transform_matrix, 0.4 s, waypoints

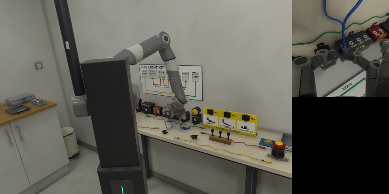R 496 -327 75, 71 7 -70, 43 74 52, 4, tips 0 -16 158, 30 102 173, 0 12 160, -30 101 173. Base. Camera -985 -242 733, 95 9 -31, 6 -99 -10
matrix: -0.548 0.435 0.715 0.496 0.673 0.736 0.068 -0.327 -0.497 0.519 -0.696 0.075; gripper: 0.004; thumb: 0.000 -0.016 0.158; index: 0.030 0.102 0.173; middle: 0.000 0.012 0.160; ring: -0.030 0.101 0.173
base: 0.000 0.000 0.000

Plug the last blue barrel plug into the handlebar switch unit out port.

matrix: -0.496 0.482 0.722 0.483 0.717 0.696 0.028 -0.358 -0.489 0.532 -0.691 0.043; gripper: 0.000; thumb: 0.000 -0.002 0.149; index: 0.030 0.098 0.174; middle: 0.000 -0.010 0.146; ring: -0.030 0.098 0.174
